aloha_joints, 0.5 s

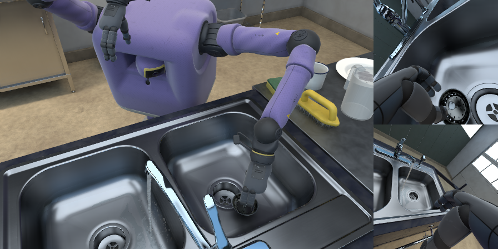R joints 137 5 -74 99 -89 106 -86, 413 42 637, 0 0 -100, 100 0 0, 83, tips 17 -11 104, 26 92 107, 7 92 107. L joints -30 114 16 98 85 -32 33, 546 487 316, -9 2 -100, -100 -4 9, 30, tips 16 -17 105, 26 -63 107, 7 -63 107. Torso joints 228. Camera 1068 487 1027, -70 -26 -67, -34 94 0
[-0.528, 1.983, 0.280, 1.711, 1.479, -0.553, 0.572, 0.37, 0.016, -0.017, 0.105, 0.026, -0.063, 0.107, 0.007, -0.063, 0.107, 2.386, 0.092, -1.292, 1.730, -1.562, 1.847, -1.507, 1.00, 0.017, -0.011, 0.104, 0.026, 0.092, 0.107, 0.007, 0.092, 0.107, 0.228]

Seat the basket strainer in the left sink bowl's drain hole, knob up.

[-0.523, 1.986, 0.274, 1.712, 1.484, -0.552, 0.570, 0.36, 0.016, -0.018, 0.106, 0.026, -0.063, 0.107, 0.007, -0.063, 0.107, 2.386, 0.093, -1.292, 1.733, -1.561, 1.848, -1.506, 1.00, 0.017, -0.011, 0.104, 0.026, 0.092, 0.107, 0.007, 0.092, 0.107, 0.227]
